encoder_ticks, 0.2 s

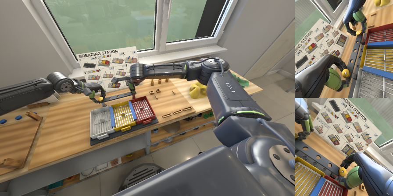R joints 88 33 -94 100 52 -72 74, 555 -98 928, 0 1 -100, 100 2 0, 30, tips 15 24 124, 24 68 125, 7 70 125, -10 42 57, -22 41 52. L joints 97 38 -107 92 86 -41 14, 559 104 926, 0 2 -100, -72 69 1, 31, tips 14 -23 124, 23 -70 125, 6 -70 125, -10 -42 58, -22 -41 52. Torso joints 403. Base. Camera 98 -27 1370, 62 -23 -75, -35 -94 0
3053,2427,973,3189,2644,1233,2887,30,15,24,124,24,68,125,7,70,125,-10,42,57,-22,41,52,3155,2478,827,3095,3029,1577,2202,31,14,-23,124,23,-70,125,6,-70,125,-10,-42,58,-22,-41,52,403,0,0,2048

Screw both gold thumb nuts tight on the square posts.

3047,2472,978,3184,2703,1363,2675,30,15,24,124,24,68,125,7,71,125,-10,42,58,-22,41,52,3189,2460,783,3153,2838,1534,2565,32,14,-23,124,24,-70,125,6,-70,125,-10,-40,60,-21,-39,54,403,0,0,2048
